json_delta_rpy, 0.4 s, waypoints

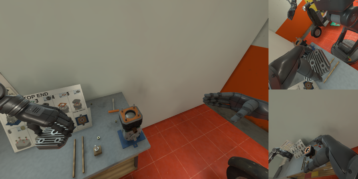R 279 -352 371, 1 98 -18, 100 -2 -6, 96, tips 15 -12 123, 21 106 124, 4 106 125, -13 107 122, -28 104 102. L 332 261 262, 0 1 -100, 12 99 1, 96, tips 15 9 124, 21 -104 125, 4 -102 125, -12 -102 122, -28 -96 107. Base. Camera 75 -13 639, 79 -12 -61, -15 -99 0

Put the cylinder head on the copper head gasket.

{"right": {"position": {"x": 0.9, "y": -0.8, "z": -0.4}, "rotation": {"roll": 0.0, "pitch": 0.1, "yaw": 0.0}, "thumb": {"thumb_x": -0.1, "thumb_y": 0.1, "thumb_z": 0.0}, "middle": {"middle_x": -0.1, "middle_y": 0.0, "middle_z": 0.0}, "ring": {"ring_x": 0.0, "ring_y": -0.3, "ring_z": 0.1}}, "left": {"position": {"x": 35.0, "y": -118.2, "z": 77.1}, "rotation": {"roll": 0.1, "pitch": -0.2, "yaw": -25.7}, "grip": 0.85, "thumb": {"thumb_x": 0.3, "thumb_y": -50.4, "thumb_z": 0.0}, "index": {"index_x": -1.0, "index_y": 23.0, "index_z": 4.0}, "middle": {"middle_x": 0.4, "middle_y": 15.3, "middle_z": 0.1}, "ring": {"ring_x": 0.4, "ring_y": 6.7, "ring_z": 1.1}, "little": {"little_x": -0.8, "little_y": -1.4, "little_z": -0.7}}, "base": {"forward": 0.0, "left": -0.1, "turn_left": 0.0}}
